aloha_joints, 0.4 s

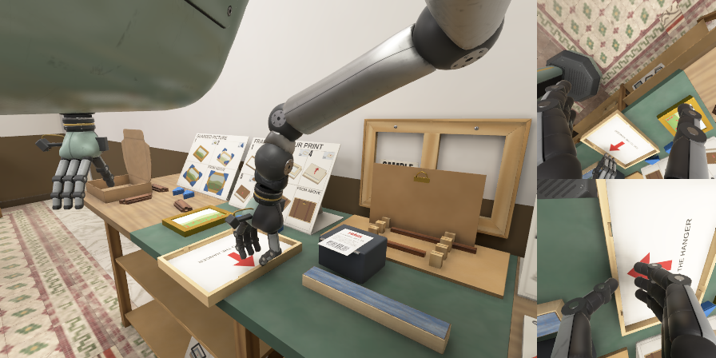R joints 77 21 -111 94 -50 -17 98, 500 -11 49, 14 22 -97, 49 83 26, 23, tips 0 -21 145, 23 20 147, 0 19 147, -23 19 147. L joints 100 67 -113 111 -76 -2 -32, 459 384 191, 1 2 -100, 97 26 1, 126, tips 0 84 140, 23 -82 142, 0 -83 142, -23 -82 142. Torso joints 862. Base. Camera -51 -179 368, 94 23 -24, 24 -97 -2
[1.745, 1.162, -1.972, 1.930, -1.323, -0.041, -0.561, 1.00, 0.000, 0.084, 0.140, 0.023, -0.082, 0.142, 0.000, -0.083, 0.142, -0.023, -0.082, 0.142, 1.341, 0.362, -1.932, 1.632, -0.871, -0.297, 1.715, 0.18, 0.000, -0.021, 0.145, 0.023, 0.020, 0.147, 0.000, 0.019, 0.147, -0.023, 0.019, 0.147, 0.862, 0.000, 0.000, 0.000]

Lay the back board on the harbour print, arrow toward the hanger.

[1.744, 1.162, -1.972, 1.930, -1.322, -0.041, -0.561, 1.00, 0.000, 0.083, 0.140, 0.023, -0.082, 0.142, 0.000, -0.082, 0.142, -0.023, -0.083, 0.142, 1.428, 0.409, -1.908, 1.701, -0.953, -0.242, 1.697, 0.18, 0.000, -0.021, 0.145, 0.023, 0.020, 0.147, 0.000, 0.020, 0.147, -0.023, 0.019, 0.147, 0.863, 0.000, 0.000, 0.000]
